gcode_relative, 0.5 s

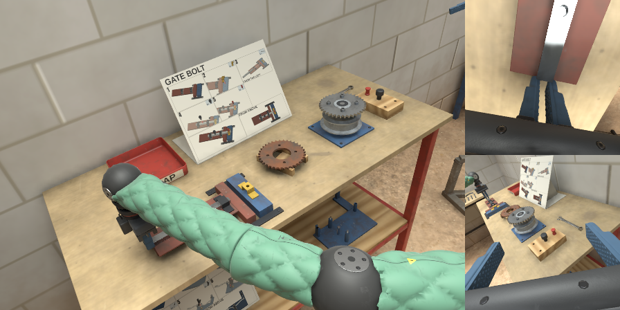R 565 -548 293, 74 62 -27, 62 -78 -7, 110. L 1015 571 46, 0 -1 -100, -93 36 0, 10. Base. Camera 423 875 767, 52 -59 -62, -81 -58 -12

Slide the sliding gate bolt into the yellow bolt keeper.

T2 G91 G1 X-21.8 Y-55.5 Z0.2 A0.0 B0.0 C0.0 S9.8
